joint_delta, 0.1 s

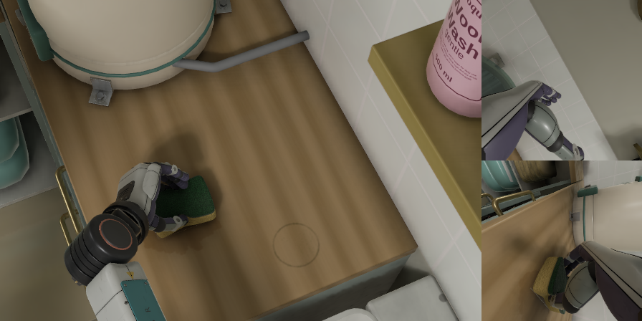R joints 80 31 -94 118 26 -56 11, 514 54 883, 65 -11 -76, 17 99 0, 40, tips 12 14 122, 21 70 123, 4 68 124, -12 61 120, -28 63 108. L joints 51 42 5 117 55 -63 108, 570 270 1317, 55 -82 16, -84 -54 11, 93, tips 15 10 122, 21 -103 119, 4 -105 123, -13 -106 119, -28 -102 98. Torso joints 357. Camera 360 -404 1998, 22 38 -90, 88 -47 2

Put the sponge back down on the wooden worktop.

R511485512485514477509486t503507499i500497500m500498499l500500500
